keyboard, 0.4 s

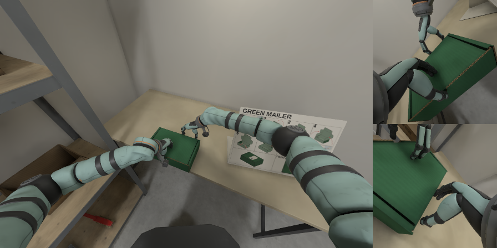R 23 544 450, 0 100 0, -92 0 38, 60, tips 13 3 105, 18 76 105, 3 76 106. L -90 528 334, 2 100 7, -38 7 -92, 53, tips 12 -7 105, 17 -72 106, 3 -74 105. Base. Head -3 39. Camera 613, 0 71 71, 100 -1 0

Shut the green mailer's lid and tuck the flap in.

R> r3 x1 thumb 0 1 0 index -1 -2 -1 middle 0 -2 0 L> r2 x2 thumb 0 1 0 index 0 -1 0 middle 0 1 0
